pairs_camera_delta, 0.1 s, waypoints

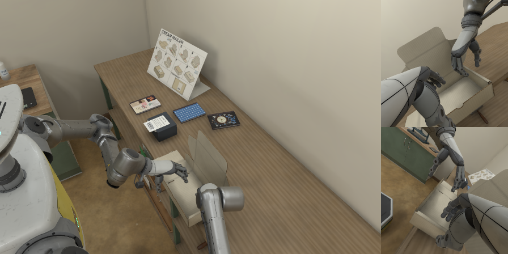R 59 307 1066, 1 71 70, -48 -61 63, 43, tips 14 21 134, 25 81 136, 6 80 135, -11 82 131. L -72 231 1101, 21 73 65, -89 41 -17, 95, tips 10 4 134, 25 -107 136, 7 -107 135, -11 -107 131. Base. Camera 1056, -1 -71 -70

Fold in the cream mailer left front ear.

R: position x=-7 y=-18 z=-1 rotation rx=+0.1 ry=+8.6 rz=+8.6 grip=+1 thumb thumb_x=+0 thumb_y=+0 thumb_z=+0 index index_x=+0 index_y=+0 index_z=+0 middle middle_x=+0 middle_y=+0 middle_z=+1 ring ring_x=+0 ring_y=+0 ring_z=+0 | L: position x=-17 y=-30 z=+36 rotation rx=-5.5 ry=-1.3 rz=-7.5 grip=+7 thumb thumb_x=+0 thumb_y=+2 thumb_z=+0 index index_x=+0 index_y=-3 index_z=+0 middle middle_x=+0 middle_y=-4 middle_z=+0 ring ring_x=+0 ring_y=-4 ring_z=+0 | base forward=+0 left=+0 turn_left=+0.0
